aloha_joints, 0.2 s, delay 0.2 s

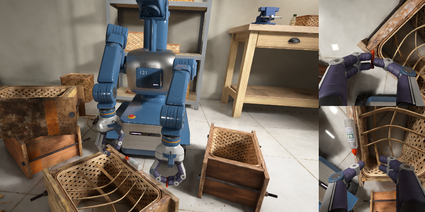R joints 128 -17 79 19 -47 41, 595 -90 281, -1 7 -100, 76 -65 -5, 32, tips 0 -25 146, 12 24 147, -12 24 147. L joints 103 -8 37 1 -60 98, 720 140 249, 10 0 -100, 0 -100 0, 2, tips 0 11 130, 12 -8 131, -12 -8 130. Torso joints 90. Camera 1224 128 700, -94 -5 -33, -8 100 5
[1.801, -0.143, 0.643, 0.020, -1.041, 1.704, 0.01, 0.000, 0.011, 0.130, 0.012, -0.008, 0.131, -0.012, -0.008, 0.130, 2.226, -0.292, 1.380, 0.331, -0.829, 0.721, 0.26, 0.000, -0.025, 0.146, 0.012, 0.024, 0.147, -0.012, 0.024, 0.147, 0.090]

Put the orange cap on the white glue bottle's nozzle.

[1.788, -0.142, 0.632, 0.019, -1.041, 1.705, 0.00, 0.000, 0.007, 0.127, 0.012, -0.005, 0.129, -0.012, -0.005, 0.129, 2.153, -0.288, 1.365, 0.323, -0.770, 0.722, 0.26, 0.000, -0.026, 0.146, 0.012, 0.024, 0.147, -0.012, 0.024, 0.147, 0.124]
